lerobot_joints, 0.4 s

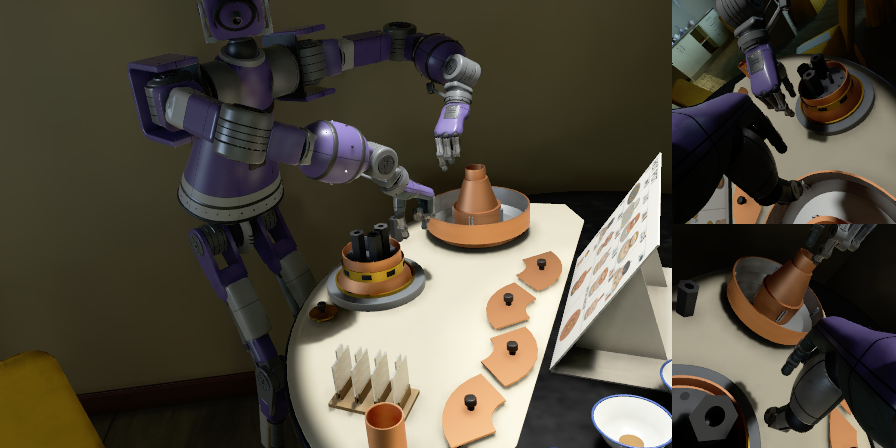R joints 108 12 -114 92 88 -28 -4, 423 125 134, 0 0 -100, 10 99 0, 27, tips 14 18 124, 15 75 126, 6 43 74, -10 40 66. L joints 113 87 -104 111 117 -56 -59, 383 309 225, 0 0 -100, -34 94 0, 23, tips 15 -21 124, 15 -73 126, 6 -44 74, -10 -40 66. Torso joints 473. Base. Camera 1247 -812 712, -70 60 -40, 69 71 -14
{"right_j1.pos": 107.8, "right_j2.pos": 12.4, "right_j3.pos": -114.5, "right_j4.pos": 92.4, "right_j5.pos": 88.5, "right_j6.pos": -28.2, "right_j7.pos": -4.5, "right_grip.pos": 28, "right_thumb_x.pos": 14.4, "right_thumb_y.pos": 17.6, "right_thumb_z.pos": 124.2, "right_index_x.pos": 14.8, "right_index_y.pos": 75.5, "right_index_z.pos": 125.6, "right_middle_x.pos": 5.8, "right_middle_y.pos": 43.1, "right_middle_z.pos": 74.4, "right_ring_x.pos": -10.0, "right_ring_y.pos": 40.0, "right_ring_z.pos": 65.8, "left_j1.pos": 112.8, "left_j2.pos": 87.3, "left_j3.pos": -103.5, "left_j4.pos": 111.3, "left_j5.pos": 117.5, "left_j6.pos": -55.9, "left_j7.pos": -58.6, "left_grip.pos": 23, "left_thumb_x.pos": 14.5, "left_thumb_y.pos": -20.6, "left_thumb_z.pos": 124.4, "left_index_x.pos": 14.7, "left_index_y.pos": -72.6, "left_index_z.pos": 125.7, "left_middle_x.pos": 6.2, "left_middle_y.pos": -43.6, "left_middle_z.pos": 74.2, "left_ring_x.pos": -9.8, "left_ring_y.pos": -40.2, "left_ring_z.pos": 65.5, "t1.pos": 472.6, "forward.pos": 0.0, "left.pos": 0.0, "turn_left.pos": 0.0}

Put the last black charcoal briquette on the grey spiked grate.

{"right_j1.pos": 105.1, "right_j2.pos": 0.6, "right_j3.pos": -114.8, "right_j4.pos": 92.5, "right_j5.pos": 69.0, "right_j6.pos": -29.6, "right_j7.pos": 20.3, "right_grip.pos": 28, "right_thumb_x.pos": 14.5, "right_thumb_y.pos": 17.3, "right_thumb_z.pos": 124.2, "right_index_x.pos": 14.7, "right_index_y.pos": 75.4, "right_index_z.pos": 125.6, "right_middle_x.pos": 5.7, "right_middle_y.pos": 43.1, "right_middle_z.pos": 74.6, "right_ring_x.pos": -10.0, "right_ring_y.pos": 40.3, "right_ring_z.pos": 65.5, "left_j1.pos": 111.1, "left_j2.pos": 87.7, "left_j3.pos": -102.4, "left_j4.pos": 95.3, "left_j5.pos": 125.5, "left_j6.pos": -64.1, "left_j7.pos": -75.1, "left_grip.pos": 23, "left_thumb_x.pos": 14.7, "left_thumb_y.pos": -20.2, "left_thumb_z.pos": 124.4, "left_index_x.pos": 14.6, "left_index_y.pos": -72.2, "left_index_z.pos": 125.6, "left_middle_x.pos": 6.1, "left_middle_y.pos": -43.4, "left_middle_z.pos": 74.1, "left_ring_x.pos": -9.8, "left_ring_y.pos": -40.2, "left_ring_z.pos": 65.6, "t1.pos": 472.2, "forward.pos": 0.0, "left.pos": 0.0, "turn_left.pos": 0.0}
